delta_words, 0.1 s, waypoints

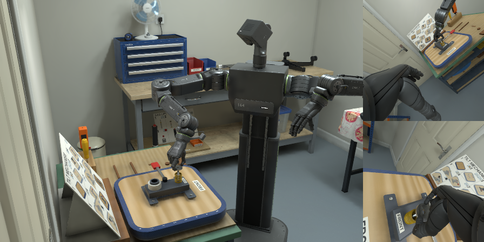R -22 716 1274, 0 100 2, -55 1 -83, 20, tips 14 17 91, 14 61 92, 5 38 55, -8 36 49, -18 34 44. L 461 521 1215, 0 100 0, 93 0 38, 81, tips 13 10 103, 18 -89 104, 3 -90 105, -11 -90 102, -24 -88 86. Base. Camera 890, 0 36 93, 100 1 0

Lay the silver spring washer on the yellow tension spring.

R down 14 tipaway 0 close 15t500504499i501495498m500500500r500499501l500500500 L right 0 B500500500
